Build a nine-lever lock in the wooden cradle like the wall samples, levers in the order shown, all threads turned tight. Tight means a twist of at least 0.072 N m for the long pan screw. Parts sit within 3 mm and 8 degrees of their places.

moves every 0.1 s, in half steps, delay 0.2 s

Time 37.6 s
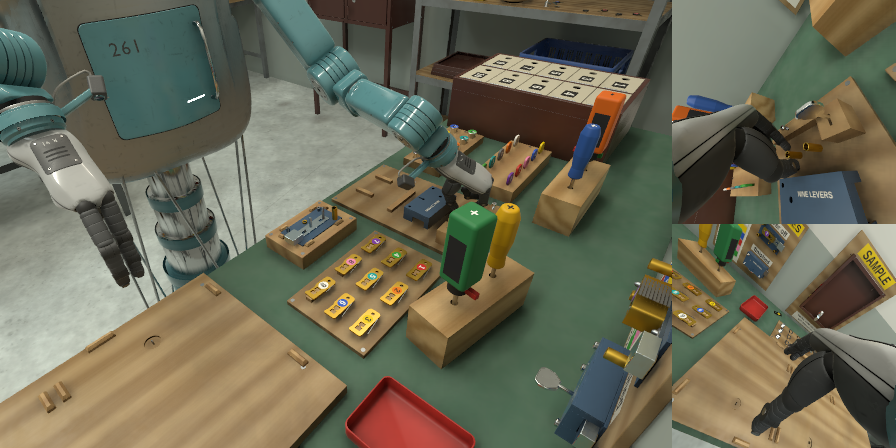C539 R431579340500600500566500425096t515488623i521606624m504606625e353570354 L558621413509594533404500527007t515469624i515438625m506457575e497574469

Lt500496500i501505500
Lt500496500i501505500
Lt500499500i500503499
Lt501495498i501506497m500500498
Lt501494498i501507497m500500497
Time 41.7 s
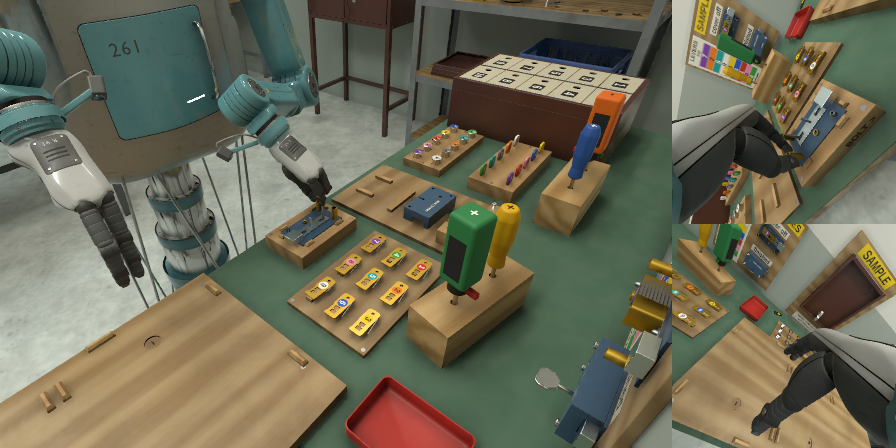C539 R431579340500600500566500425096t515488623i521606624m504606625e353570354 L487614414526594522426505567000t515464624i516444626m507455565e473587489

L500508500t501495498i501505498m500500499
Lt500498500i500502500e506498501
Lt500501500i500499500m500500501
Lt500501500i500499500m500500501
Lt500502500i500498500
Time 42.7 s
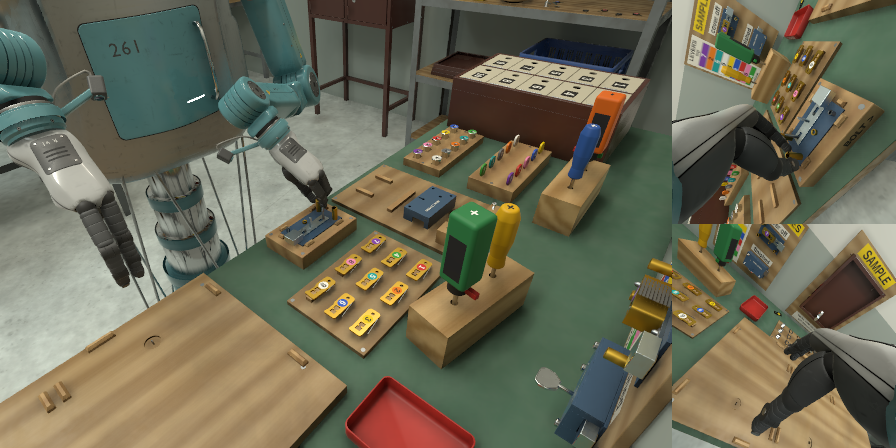C539 R431579340500600500566500425096t515488623i521606624m504606625e353570354 L487615414526594522426505567006t514469625i515439626m507455566e474587489

Lt501500500
hold
Lm499500502
Lm499500502
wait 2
L502484500t500501500i500499500m500500501
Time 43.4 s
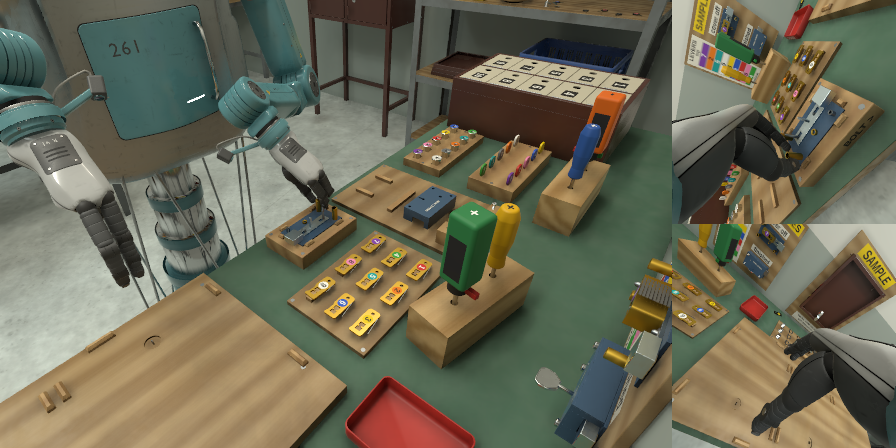C539 R431579340500600500566500425096t515488623i521606624m504606625e353570354 L487615414526594522426505567007t515469625i515437626m506456573e474587489

L510468499500498500500
L538466495500496500500
L567478491500494500500
L595488489502490502500
L609492487502486502500
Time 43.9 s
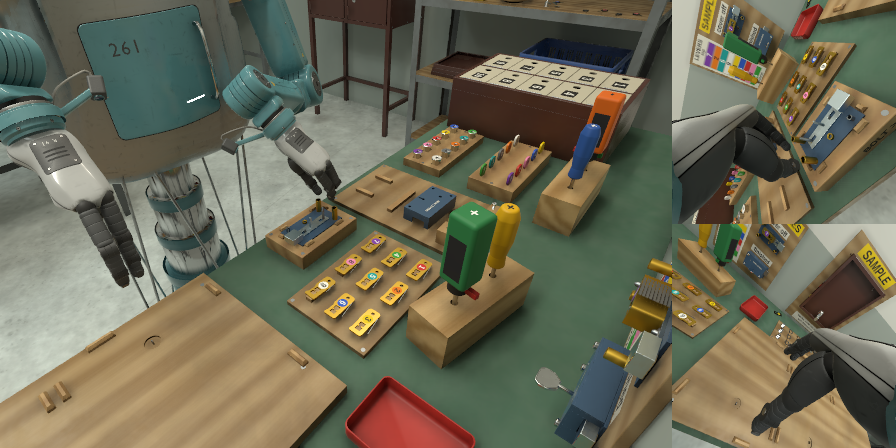C539 R431579340500600500566500425096t515488623i521606624m504606625e353570354 L492610413525594523425505566008t515470625i515436626m506456574e476587487

L615494486502482502500e547480475
L615498486500482502500
L615500486500482502500
L613502486502482502500
L613504486502484502500
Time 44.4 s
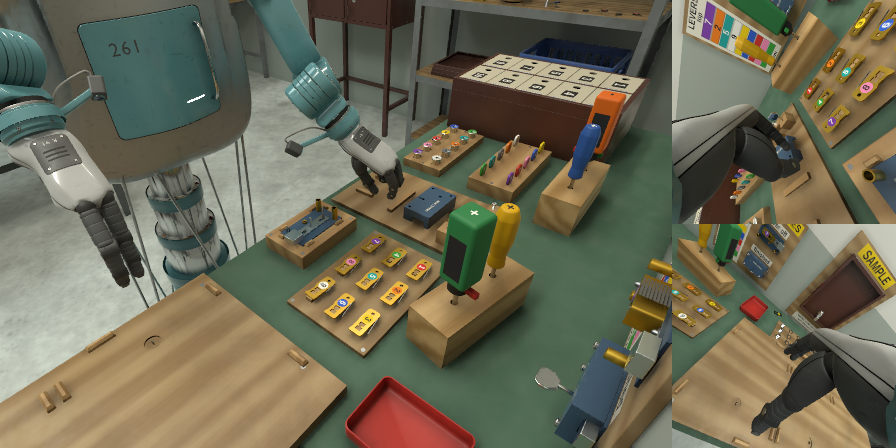C539 R431579340500600500566500425096t515488623i521606624m504606625e353570354 L521608409520594527416502554008t515470625i515436626m506456574e487582481

L609508487500486502500
L595514489500488500500
L576520491500492500500
L544526494
L518528498500498498500
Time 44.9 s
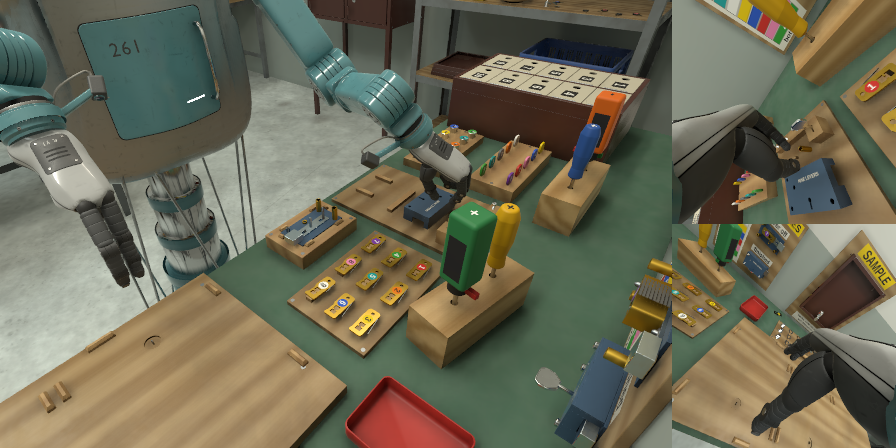C539 R431579340500600500566500425096t515488623i521606624m504606625e353570354 L548611406514594531409499542008t515470625i515436626m506456574e496575471

L502518500
hold
hold
hold
L500514500
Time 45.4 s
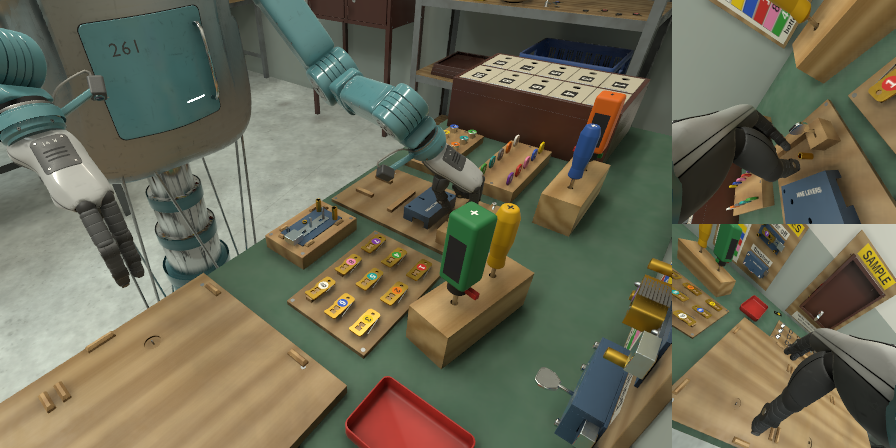C539 R431579340500600500566500425096t515488623i521606624m504606625e353570354 L552615405514594532409499541008t515470625i515436626m506456574e497574468

L500526500
L500530500
L500524500498502498500
L498514500
L500504500500500500500
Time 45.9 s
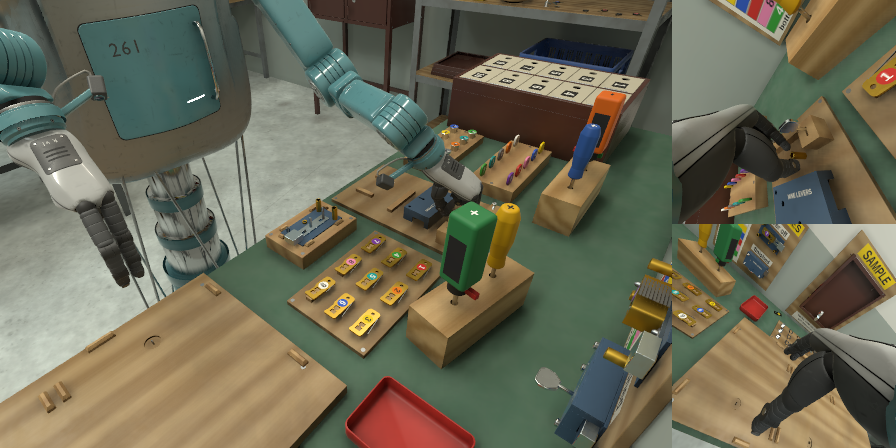C539 R431579340500600500566500425096t515488623i521606624m504606625e353570354 L552620406514594532409500541008t515470625i515436626m506456574e496575468

hold
L500500498t500496500i501505500
Lt500494500i501507500
Li501508500
Lt500495500i501508500
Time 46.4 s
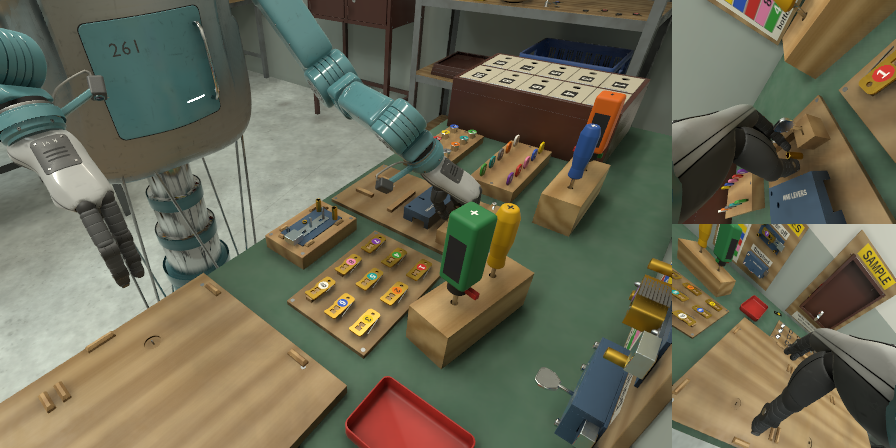C539 R431579340500600500566500425096t515488623i521606624m504606625e353570354 L552621405514594531409500541006t515468625i516438626m506456574e495575469

Lt500499499i500505499
Lt501495498i501506497m500500499
Lt501492497i501508496m500500497
Li501507498
Lt500492498i501507498m500500497
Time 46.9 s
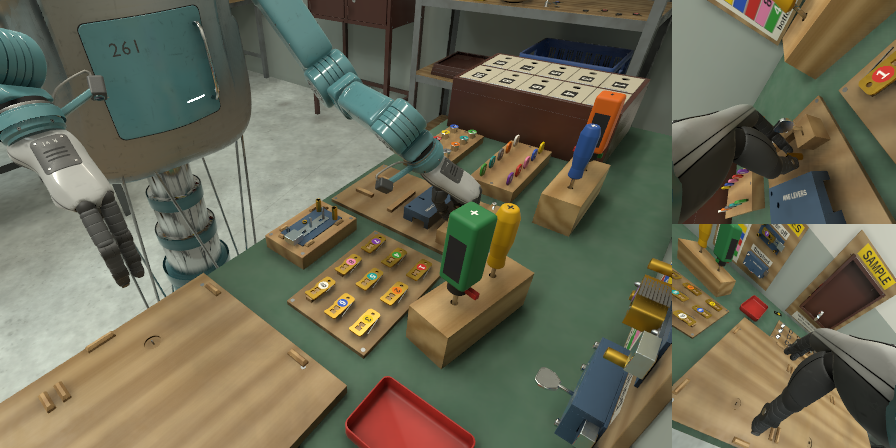C539 R431579340500600500566500425096t515488623i521606624m504606625e353570354 L552621405514594531409500541000t515466624i516444626m506456574e495575468

Lm500500497
Lt500495499i501506498m500500497
Li501505499m500500497
L500492500
L498474500
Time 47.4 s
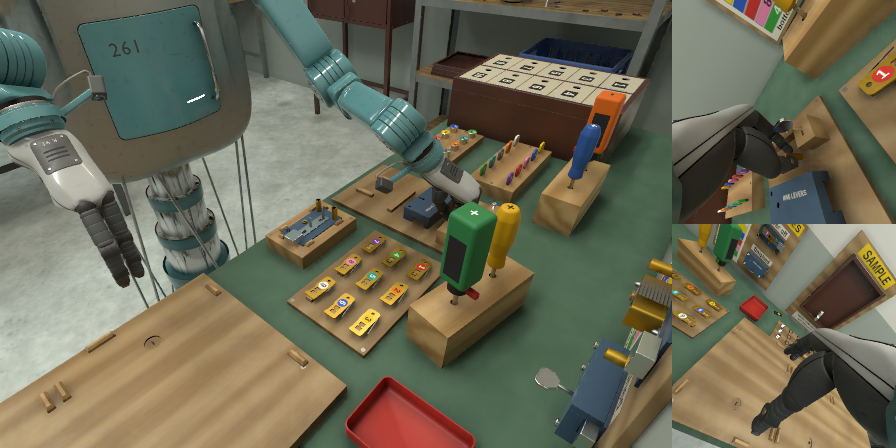C539 R431579340500600500566500425096t515488623i521606624m504606625e353570354 L552621405514594531409500541000t515465624i516444626m506456569e495575469

L486456500500502500500e510496511
L463444497500506500500
L436444493500508498500
L414456490500508498500
L402470489500510500500
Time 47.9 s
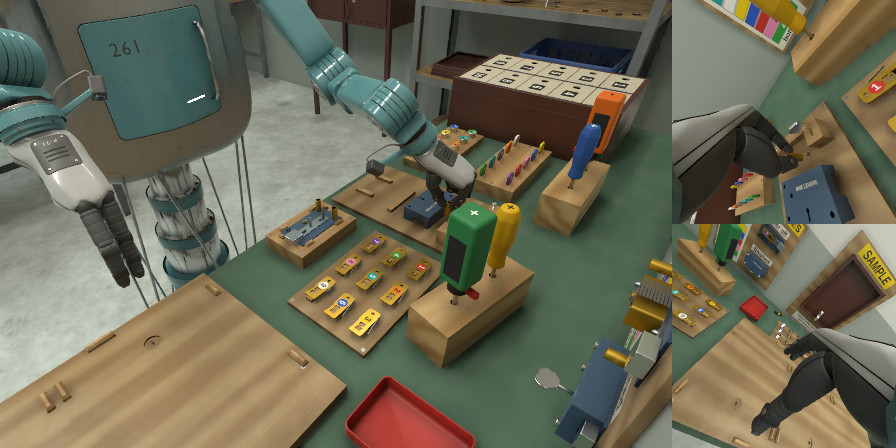C539 R431579340500600500566500425096t515488623i521606624m504606625e353570354 L547611405516594530410501544000t515465624i516444626m506456568e496575470

L398482490500512500500t501494499i500506498
L396490490500512500500i501507497
L394494491500512498500t502493498m500500499
L393496489500514498500m500500498
L393500489500514500500t502492497e465514497
